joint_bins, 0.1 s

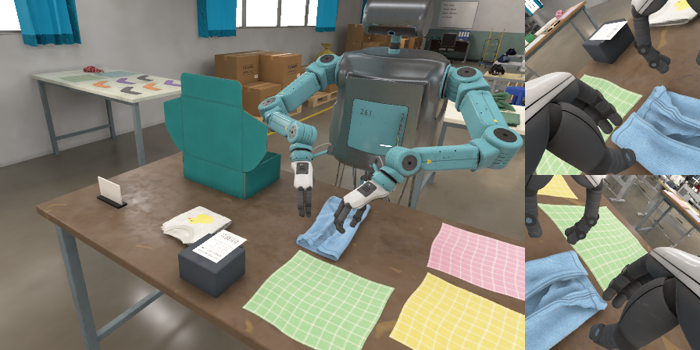R joints 68 22 -70 83 44 -57 40, 594 -33 881, 0 14 -99, 93 38 5, 32, tips 15 23 124, 21 70 125, 4 71 125. L joints 71 32 -75 83 55 -47 32, 604 93 881, 0 -17 -98, -91 41 -7, 32, tips 15 -23 124, 21 -70 126, 4 -70 125. Torso joints 301. Base. Camera 1418 345 1395, -76 -50 -42, -56 83 3

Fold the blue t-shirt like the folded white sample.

127 121 129 115 127 133 128 89 128 128 128 128 129 128 128 129 128 128 122 128 117 126 129 130 88 128 129 128 128 127 128 128 127 128 128 128 128 128
